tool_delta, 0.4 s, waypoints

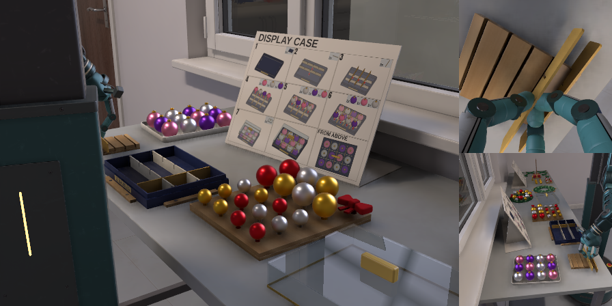R -351 406 1334, 0 100 0, -88 0 -48, 0, tips 0 -10 152, 5 3 150, -5 3 151. Base. Camera 449, -1 33 94, 100 3 0

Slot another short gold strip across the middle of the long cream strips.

R524494450499500515541t500531477i467481467m534480466
